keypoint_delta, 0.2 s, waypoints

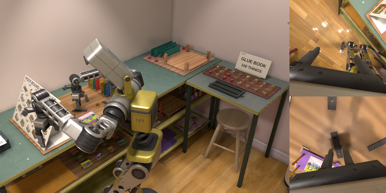R -469 1135 1672, 0 100 0, 0 0 100, 29. L -439 856 1018, 0 100 0, 26 0 96, 110. Base. Camera 1185, -1 54 84, 100 1 0

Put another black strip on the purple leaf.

R500514499500500500500500500 B500500500
